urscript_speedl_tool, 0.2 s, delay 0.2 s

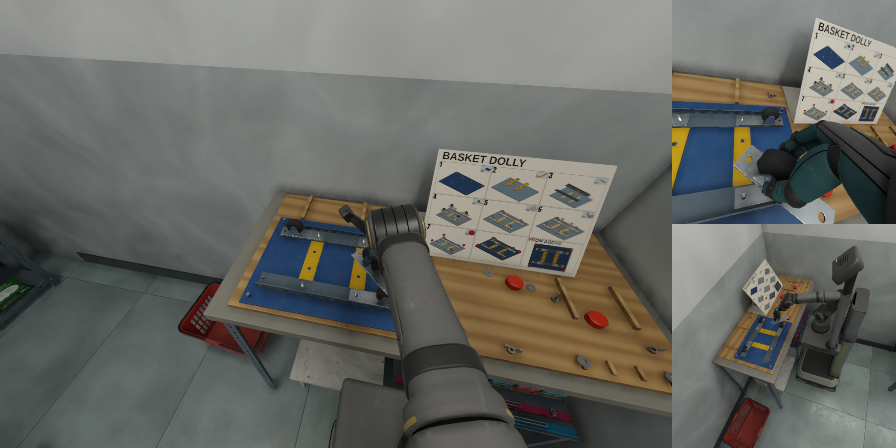R 78 430 326, -37 92 13, 75 22 63, 24, tips 12 21 104, 20 57 105, 5 57 105. Base. Head 11 45. Camera 1495, 0 71 71, 100 0 0

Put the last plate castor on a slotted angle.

speedl(in_tool([0.117, -0.001, 0.133, 0.28, -0.21, -0.85]), a=5)
rq_move(227)
set_thumb([0.000, 0.000, 0.000])
set_index([0.000, 0.000, 0.000])
set_middle([0.000, 0.000, 0.000])
set_base([0.000, 0.000, 0.00])
set_head([0.00, 0.00])
